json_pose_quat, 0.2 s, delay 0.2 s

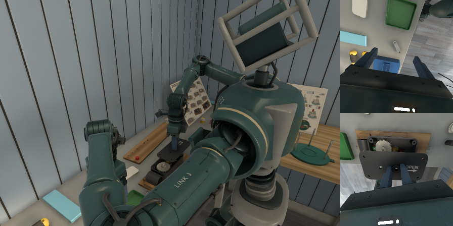R 314 11 997, 0 1 -100, 27 -96 -1, 22. L 327 366 1028, 0 0 -100, -100 -1 0, 99. Base. Camera -48 632 1494, 48 -76 -43, -84 -54 1
{"right": {"position": [0.314, 0.011, 0.997], "rotation": [0.003, -0.991, -0.137, 0.002], "gripper": 0.022}, "left": {"position": [0.327, 0.366, 1.028], "rotation": [0.003, 0.709, -0.705, 0.000], "gripper": 0.099}, "base": [0.000, 0.000, 0.000]}

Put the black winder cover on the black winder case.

{"right": {"position": [0.344, 0.019, 0.974], "gripper": 0.000}}
